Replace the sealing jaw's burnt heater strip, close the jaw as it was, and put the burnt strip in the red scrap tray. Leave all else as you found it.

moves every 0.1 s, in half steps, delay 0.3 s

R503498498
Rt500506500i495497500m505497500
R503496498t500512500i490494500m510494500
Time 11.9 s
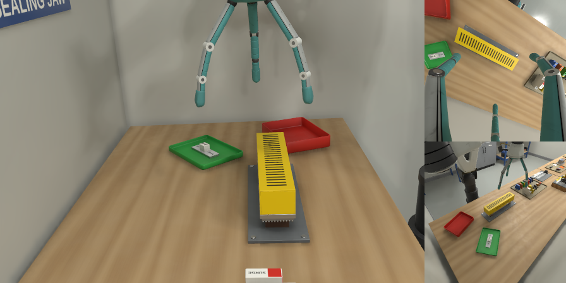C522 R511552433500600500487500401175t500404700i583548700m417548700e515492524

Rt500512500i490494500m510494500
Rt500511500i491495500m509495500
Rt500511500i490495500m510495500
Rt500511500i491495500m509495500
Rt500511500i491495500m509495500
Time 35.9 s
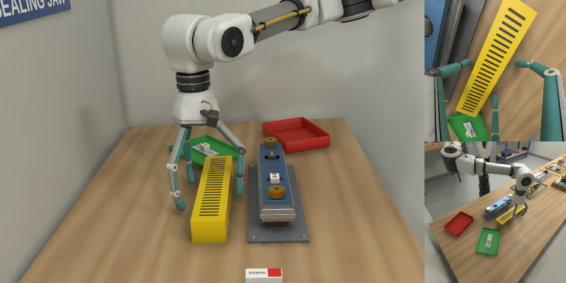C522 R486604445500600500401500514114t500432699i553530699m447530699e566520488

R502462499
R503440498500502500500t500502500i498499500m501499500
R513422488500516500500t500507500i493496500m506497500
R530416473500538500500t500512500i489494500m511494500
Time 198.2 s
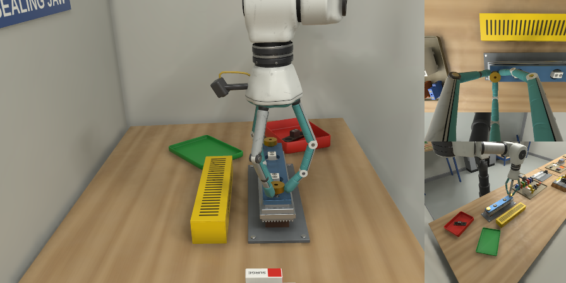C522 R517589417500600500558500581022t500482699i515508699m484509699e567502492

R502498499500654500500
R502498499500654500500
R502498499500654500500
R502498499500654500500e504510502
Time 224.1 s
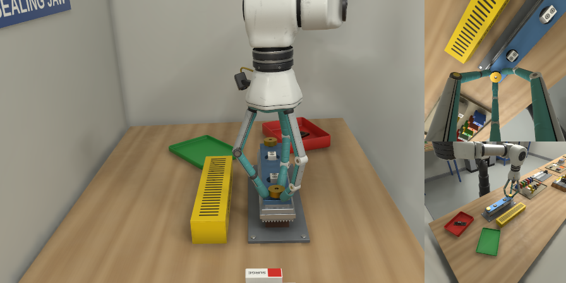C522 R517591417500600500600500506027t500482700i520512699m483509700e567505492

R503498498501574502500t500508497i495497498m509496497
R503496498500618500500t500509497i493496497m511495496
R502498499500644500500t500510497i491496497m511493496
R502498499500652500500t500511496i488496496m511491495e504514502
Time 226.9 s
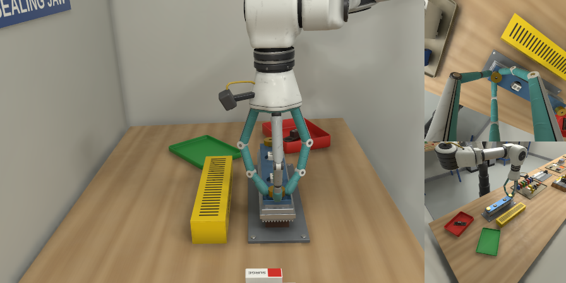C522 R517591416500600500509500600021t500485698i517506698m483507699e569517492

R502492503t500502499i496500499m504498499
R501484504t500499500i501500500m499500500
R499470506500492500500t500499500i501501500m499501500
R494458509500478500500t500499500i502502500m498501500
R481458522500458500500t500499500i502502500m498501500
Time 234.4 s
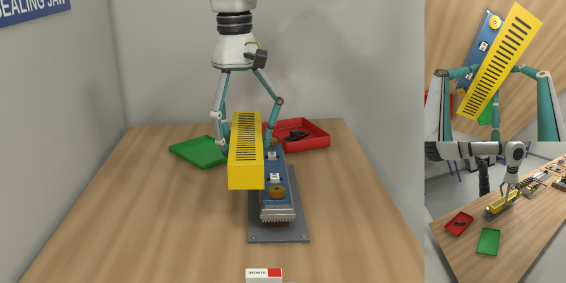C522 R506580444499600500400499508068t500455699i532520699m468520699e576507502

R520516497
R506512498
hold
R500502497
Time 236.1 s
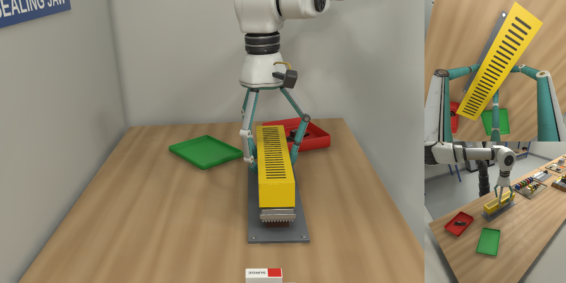C522 R516590445500600500400500508068t500455699i532520699m468520699e583511507

hold
hold
hold
R502496499t500509499i499494500m500494500
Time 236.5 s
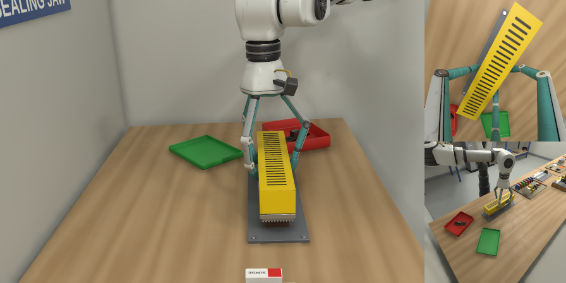C522 R516593445500600500400500508068t500455699i532520699m468520699e583512506

R502490499t500503500i500498500m500498500
R503472498t500499500i501500500m499500500
R502452496t500499500i501500500m499501500
R502444496t500499500i502501500m498501500
R503448498t500498500i503501500m497501500
R502466499t500496500i504502500m496502500
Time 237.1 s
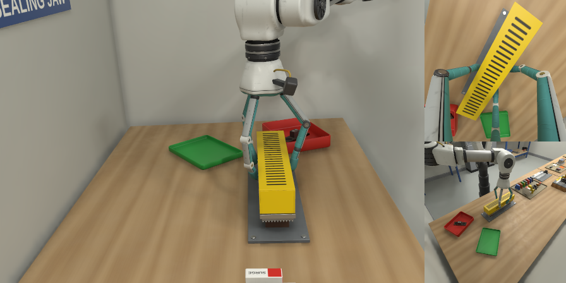C522 R516592445500600500400500508069t500453700i532521699m467520699e583512507

R502482499t500497500i507503500m494503500
Rt500501500m495502500
Rt500503500m496501500
hold
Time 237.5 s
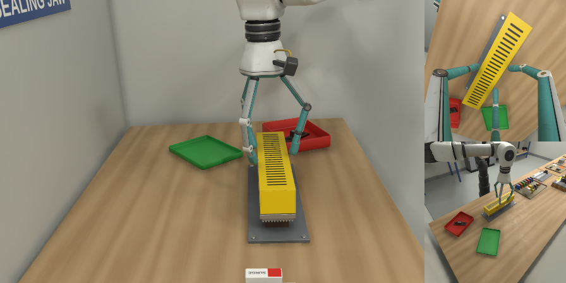C522 R516584445500600500400500508076t500451700i535522699m464522699e583509507

hold
R510498497t500505500i496497501m504497501e508494507
R518498497
R520498497t500505500i496497500m504498500
R520496497t500505500i496497500m505498500
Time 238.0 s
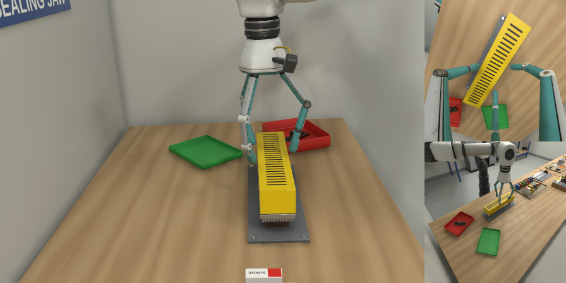C522 R516583445500600500400500508082t500452700i541524699m459524699e583509507

Rt500505500i495497500m505498500
Rt500505500m504497500
R503498498t500505500i495497500m504497500
Rt500505500i495497500m504497500
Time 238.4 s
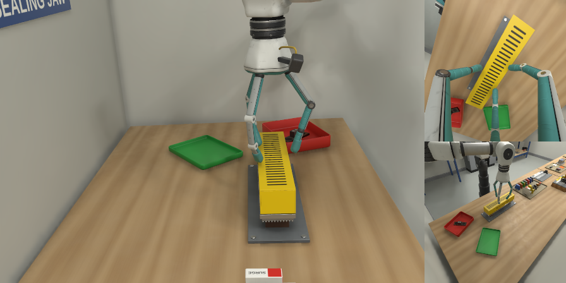C522 R518583445500600500400500508072t500457700i536521700m463521700e585508508

Rt500505500i495497500m505498500
Rt500505500i495497500m505497500
Rt500506500i495497500m505497500
Rt500506500i495497500m505497500
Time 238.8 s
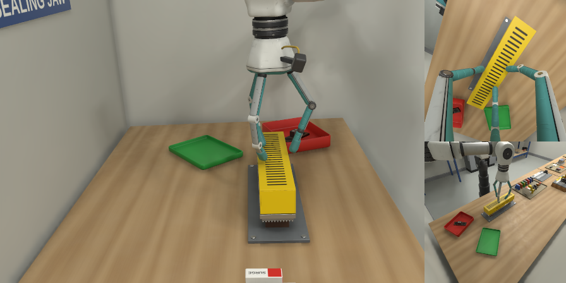C522 R520583445500600500400500508057t500465700i530517700m469518700e585508508

Rt500506500i495497500m505497500
Rt500506500i495497500m505497500
Rt500506500i495497500m505497500
Rt500506500i495497500m505497500
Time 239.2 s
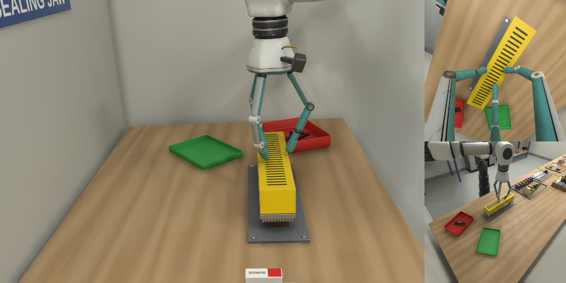C522 R520583445500600500400500508042t500472700i524514700m476514700e585508508

Rt500506500i495497500m505497500
Rt500506500i495497500m505497500
Rt500506500i495497500m505497500
Rt500506500i495497500m505497500
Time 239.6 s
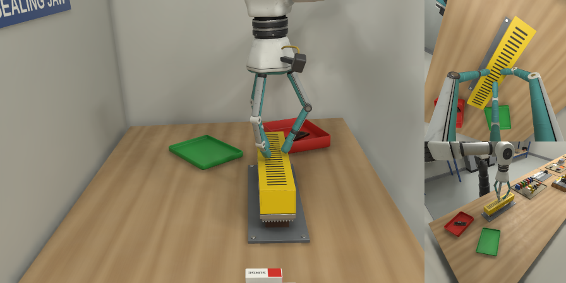C522 R520583445500600500400500508028t500480700i517510700m482510700e585508508

Rt500506500i495497500m505497500
Rt500506500i495497500m505497500
R502500499t500506500i495497500m505497500
R502508499t500506500i495497500m505497500
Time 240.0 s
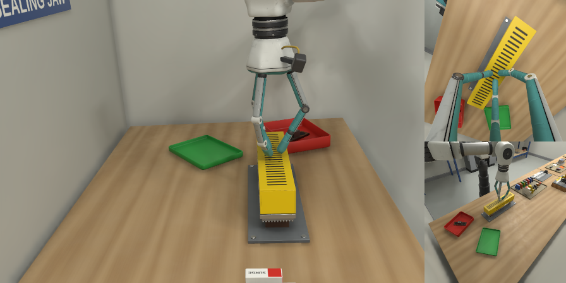C522 R520583445500600500400500508013t500488700i511506700m488507700e585508508

R503518498i496497500m505497500
R503524498t500504498i495497498m505497498
R502524496t500507498i492495497m507496497
R503528498t500511496i488493495m512493495
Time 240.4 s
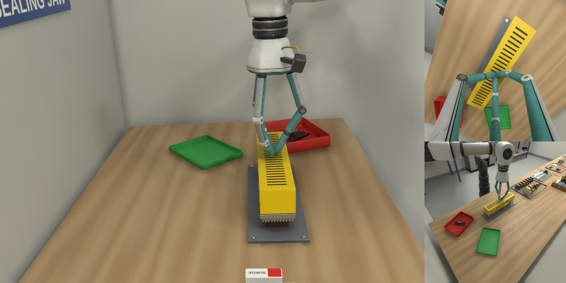C522 R520584445500600500400500508000t500495700i506504700m494504700e585508508

R502532499t500516494i481489492m518490492
R502534499t500516493i480488491m519489491
R502536499t500516494
hold
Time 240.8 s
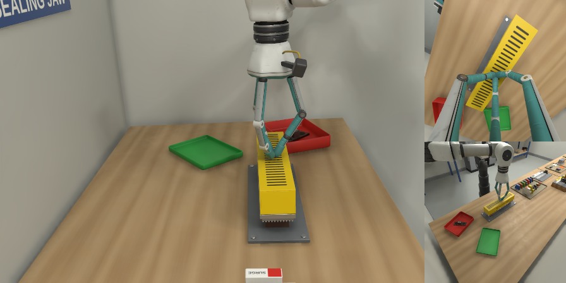C522 R519585445499600500400499508000t500496700i505503700m495503700e585509508

hold
R503518500
R504498499t500520493i476486489m523487489
R503464500t500509495i486492493m513493493
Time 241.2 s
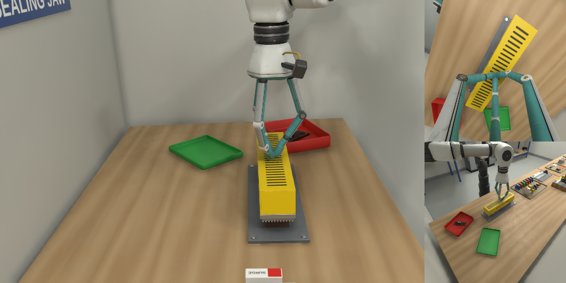C522 R519585444499600500400499508000t500496699i504503699m496503699e585509508

R504426499t500488500i507503499m493504499
R503394498t500474500i521511500m479511500e501452504
R506390495t500474501i522513501m478513501e500450503
R504410495t500484501e502458503
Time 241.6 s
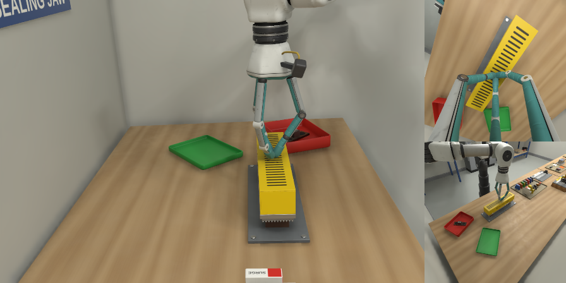C522 R520585445500600500400500508000t500497699i504503699m496503699e585509508

R502436496
R502462496i502501500
R500480497
R500490497
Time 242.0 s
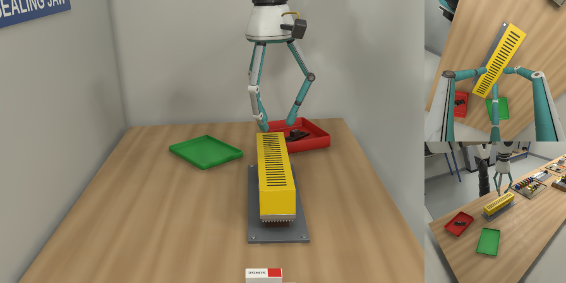C522 R520568445500600500400500508047t500469699i525515699m474515699e585502509

hold
R503496498
hold
hold
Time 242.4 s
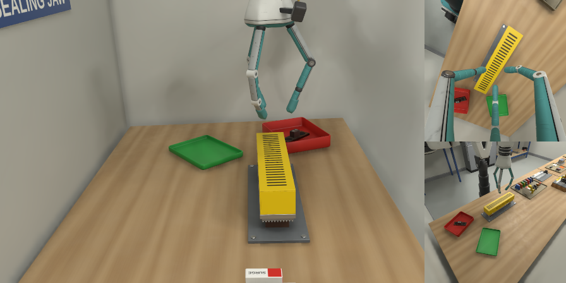C522 R519564445500600500400500508050t500468700i527516699m473516699e584499508

hold
hold
hold
hold
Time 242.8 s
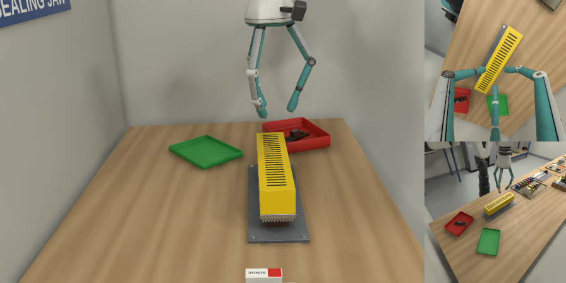C522 R520563445500600500400500508050t500468700i527516699m473516699e584499508

hold
hold
hold
hold
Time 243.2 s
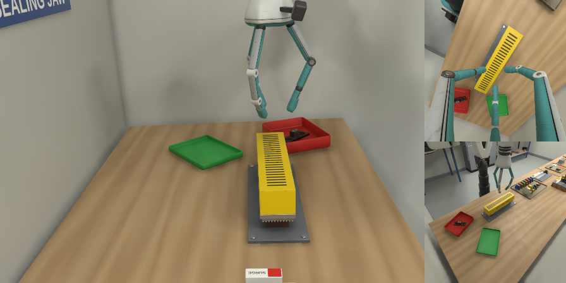C522 R520563445500600500400500508050t500468700i527516699m473516699e584499508

done
